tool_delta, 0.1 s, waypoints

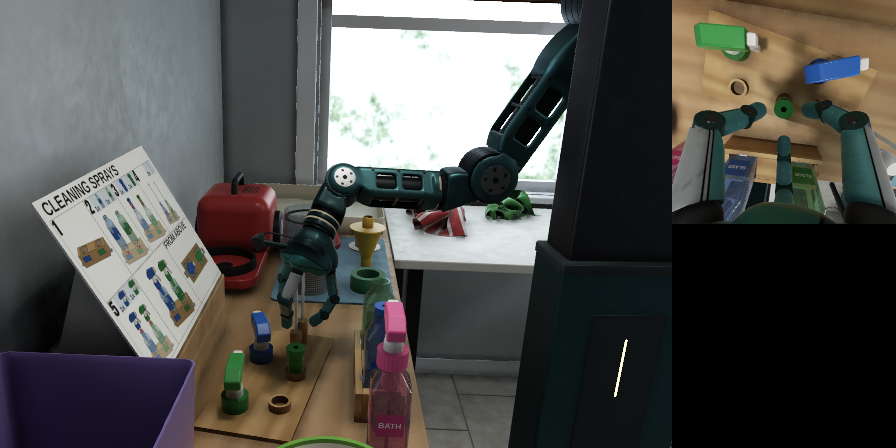R -53 471 958, -20 98 -4, 39 12 91, 48, tips 0 -33 152, 28 16 153, -28 16 153. Base. Camera 602, 1 30 95, 100 -3 0

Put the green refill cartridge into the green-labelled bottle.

R495504529500499500501t500500500i500500500m500500500 B500500500
